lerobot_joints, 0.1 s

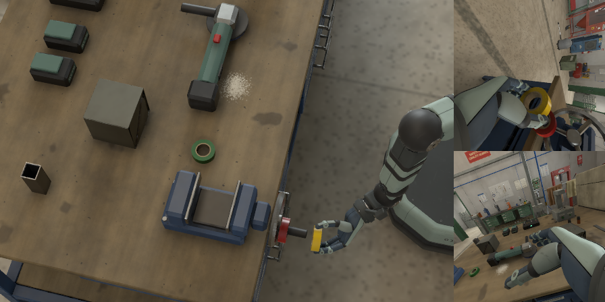R joints 145 42 62 135 42 33 52, 492 -46 273, 43 82 -38, 89 -46 1, 81, tips 13 -10 103, 18 89 104, 3 90 105, -11 90 102. L joints 128 40 -29 117 -6 70 139, 425 580 23, 89 40 20, 9 -60 79, 55, tips 13 -8 105, 17 -76 106, 3 -75 105, -10 -72 102. Torso joints 656. Camera 409 1191 1791, 15 -40 -90, -97 -24 -5
{"right_j1.pos": 145.2, "right_j2.pos": 41.9, "right_j3.pos": 61.7, "right_j4.pos": 134.9, "right_j5.pos": 42.2, "right_j6.pos": 32.8, "right_j7.pos": 52.3, "right_grip.pos": 100, "right_thumb_x.pos": 12.5, "right_thumb_y.pos": -10.3, "right_thumb_z.pos": 103.3, "right_index_x.pos": 17.8, "right_index_y.pos": 89.0, "right_index_z.pos": 104.3, "right_middle_x.pos": 3.3, "right_middle_y.pos": 89.6, "right_middle_z.pos": 105.3, "right_ring_x.pos": -10.6, "right_ring_y.pos": 89.9, "right_ring_z.pos": 102.2, "left_j1.pos": 127.8, "left_j2.pos": 39.7, "left_j3.pos": -28.8, "left_j4.pos": 116.5, "left_j5.pos": -5.9, "left_j6.pos": 69.9, "left_j7.pos": 138.9, "left_grip.pos": 69, "left_thumb_x.pos": 12.8, "left_thumb_y.pos": -7.7, "left_thumb_z.pos": 104.8, "left_index_x.pos": 17.5, "left_index_y.pos": -76.2, "left_index_z.pos": 106.3, "left_middle_x.pos": 3.5, "left_middle_y.pos": -75.0, "left_middle_z.pos": 105.0, "left_ring_x.pos": -10.5, "left_ring_y.pos": -71.6, "left_ring_z.pos": 101.9, "t1.pos": 655.9}

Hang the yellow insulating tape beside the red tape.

{"right_j1.pos": 145.0, "right_j2.pos": 41.9, "right_j3.pos": 61.7, "right_j4.pos": 134.8, "right_j5.pos": 42.0, "right_j6.pos": 32.8, "right_j7.pos": 52.1, "right_grip.pos": 100, "right_thumb_x.pos": 12.5, "right_thumb_y.pos": -10.3, "right_thumb_z.pos": 103.3, "right_index_x.pos": 17.8, "right_index_y.pos": 89.0, "right_index_z.pos": 104.3, "right_middle_x.pos": 3.3, "right_middle_y.pos": 89.6, "right_middle_z.pos": 105.3, "right_ring_x.pos": -10.6, "right_ring_y.pos": 89.9, "right_ring_z.pos": 102.2, "left_j1.pos": 124.8, "left_j2.pos": 34.5, "left_j3.pos": -31.0, "left_j4.pos": 114.8, "left_j5.pos": -9.3, "left_j6.pos": 67.2, "left_j7.pos": 140.5, "left_grip.pos": 51, "left_thumb_x.pos": 12.9, "left_thumb_y.pos": -22.4, "left_thumb_z.pos": 103.3, "left_index_x.pos": 17.3, "left_index_y.pos": -70.7, "left_index_z.pos": 106.7, "left_middle_x.pos": 3.9, "left_middle_y.pos": -66.8, "left_middle_z.pos": 104.1, "left_ring_x.pos": -10.5, "left_ring_y.pos": -72.1, "left_ring_z.pos": 101.9, "t1.pos": 656.3}
